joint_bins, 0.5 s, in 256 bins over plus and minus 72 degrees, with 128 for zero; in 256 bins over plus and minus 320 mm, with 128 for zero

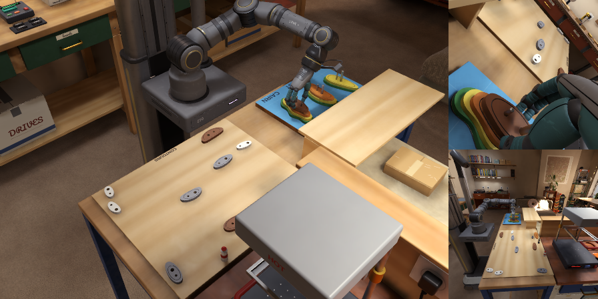R joints -85 69 -87 85 32 92 95, 432 169 62, 0 -1 -100, -8 -100 1, 31, tips 13 18 104, 18 61 105, 4 60 105. Torso joints 481. Base. Camera 1123 -736 916, -55 47 -69, 66 75 -2

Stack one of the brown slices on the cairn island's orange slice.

128 128 128 128 128 128 128 50 128 125 129 128 130 129 128 129 128 128 128 128 128
